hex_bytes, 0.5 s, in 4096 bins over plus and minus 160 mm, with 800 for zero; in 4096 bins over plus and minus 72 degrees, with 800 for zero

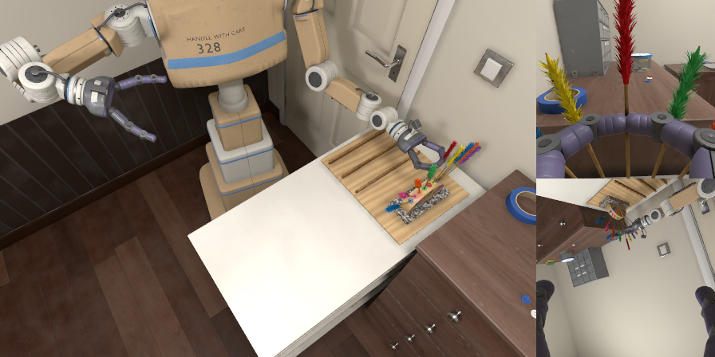R -286 572 574, 93 38 3, 11 -33 94, 126, tips 0 -74 146, 0 74 147. L 473 848 577, 55 0 -83, -83 0 -55, 0, tips 0 7 129, 0 -5 129. Base. Camera 1062, -3 84 54, 100 4 0

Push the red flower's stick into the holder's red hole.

8008058008008008000008008008008008008007AD7F68278007F97F0FFA800800800800800800800800800
